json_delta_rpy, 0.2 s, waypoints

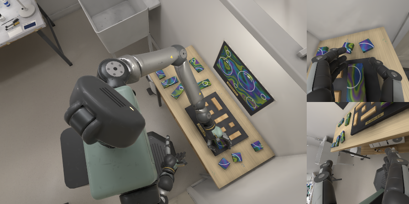R 240 -18 104, 44 72 -53, 33 -68 -65, 126, tips 0 -75 145, 23 74 147, 0 74 147, -23 74 147. L 498 -93 79, 28 -75 -59, -95 -12 -30, 56, tips 0 38 145, 23 -36 146, 0 -36 146, -23 -36 147. Base. Camera 184 -127 1221, 1 34 -94, 96 -27 -9

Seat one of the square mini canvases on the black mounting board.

{"right": {"position": {"x": 0.1, "y": -0.8, "z": 0.0}}, "left": {"position": {"x": -4.5, "y": -48.0, "z": -2.7}, "rotation": {"roll": -2.7, "pitch": -0.8, "yaw": 6.5}, "thumb": {"thumb_x": 0.0, "thumb_y": 0.1, "thumb_z": -0.7}, "index": {"index_x": 0.0, "index_y": 0.1, "index_z": 0.0}, "middle": {"middle_x": 0.0, "middle_y": 0.1, "middle_z": 0.0}, "ring": {"ring_x": 0.0, "ring_y": 0.4, "ring_z": -0.6}}, "base": {"forward": 0.1, "left": 0.0, "turn_left": 0.0}}
